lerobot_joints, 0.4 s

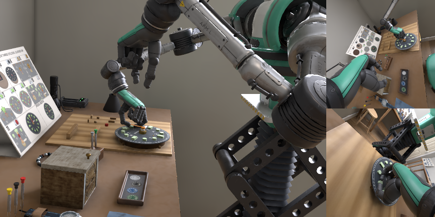R joints 72 38 -90 74 110 -90 -142, 428 -162 812, 6 22 -97, -98 17 -2, 3, tips 18 34 106, 19 58 108, 7 45 63, -10 43 56, -22 41 51. L joints 26 58 -2 125 87 -89 -15, 401 231 1062, 0 0 -100, -57 82 0, 17, tips 15 -24 124, 15 -69 126, 7 -43 74, -10 -40 66, -21 -39 60. Torso joints 291. Base. Camera 386 1011 1206, -5 -97 -26, -99 3 10
{"right_j1.pos": 72.0, "right_j2.pos": 38.0, "right_j3.pos": -90.4, "right_j4.pos": 73.9, "right_j5.pos": 110.5, "right_j6.pos": -89.7, "right_j7.pos": -142.0, "right_grip.pos": 3, "right_thumb_x.pos": 17.8, "right_thumb_y.pos": 33.7, "right_thumb_z.pos": 106.2, "right_index_x.pos": 19.3, "right_index_y.pos": 57.8, "right_index_z.pos": 108.0, "right_middle_x.pos": 6.6, "right_middle_y.pos": 44.7, "right_middle_z.pos": 62.9, "right_ring_x.pos": -9.9, "right_ring_y.pos": 42.8, "right_ring_z.pos": 56.4, "right_little_x.pos": -21.8, "right_little_y.pos": 41.5, "right_little_z.pos": 51.4, "left_j1.pos": 26.2, "left_j2.pos": 58.1, "left_j3.pos": -1.9, "left_j4.pos": 124.7, "left_j5.pos": 86.6, "left_j6.pos": -88.7, "left_j7.pos": -14.8, "left_grip.pos": 18, "left_thumb_x.pos": 15.2, "left_thumb_y.pos": -23.9, "left_thumb_z.pos": 124.1, "left_index_x.pos": 15.4, "left_index_y.pos": -69.5, "left_index_z.pos": 125.8, "left_middle_x.pos": 6.6, "left_middle_y.pos": -43.0, "left_middle_z.pos": 73.8, "left_ring_x.pos": -9.9, "left_ring_y.pos": -40.1, "left_ring_z.pos": 66.2, "left_little_x.pos": -21.2, "left_little_y.pos": -38.8, "left_little_z.pos": 59.8, "t1.pos": 291.1, "forward.pos": 0.0, "left.pos": 0.0, "turn_left.pos": 0.0}

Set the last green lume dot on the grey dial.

{"right_j1.pos": 71.9, "right_j2.pos": 38.0, "right_j3.pos": -90.4, "right_j4.pos": 73.8, "right_j5.pos": 110.3, "right_j6.pos": -89.7, "right_j7.pos": -142.1, "right_grip.pos": 4, "right_thumb_x.pos": 17.7, "right_thumb_y.pos": 32.6, "right_thumb_z.pos": 106.3, "right_index_x.pos": 18.3, "right_index_y.pos": 58.8, "right_index_z.pos": 108.0, "right_middle_x.pos": 6.6, "right_middle_y.pos": 44.8, "right_middle_z.pos": 62.7, "right_ring_x.pos": -10.2, "right_ring_y.pos": 43.1, "right_ring_z.pos": 55.9, "right_little_x.pos": -21.4, "right_little_y.pos": 41.5, "right_little_z.pos": 51.3, "left_j1.pos": 26.4, "left_j2.pos": 58.1, "left_j3.pos": -2.1, "left_j4.pos": 124.6, "left_j5.pos": 86.6, "left_j6.pos": -88.7, "left_j7.pos": -14.8, "left_grip.pos": 18, "left_thumb_x.pos": 15.3, "left_thumb_y.pos": -23.9, "left_thumb_z.pos": 124.2, "left_index_x.pos": 15.3, "left_index_y.pos": -69.2, "left_index_z.pos": 125.7, "left_middle_x.pos": 6.6, "left_middle_y.pos": -43.1, "left_middle_z.pos": 74.0, "left_ring_x.pos": -9.9, "left_ring_y.pos": -40.2, "left_ring_z.pos": 65.6, "left_little_x.pos": -21.0, "left_little_y.pos": -38.7, "left_little_z.pos": 59.8, "t1.pos": 291.0, "forward.pos": 0.0, "left.pos": -0.1, "turn_left.pos": 0.0}
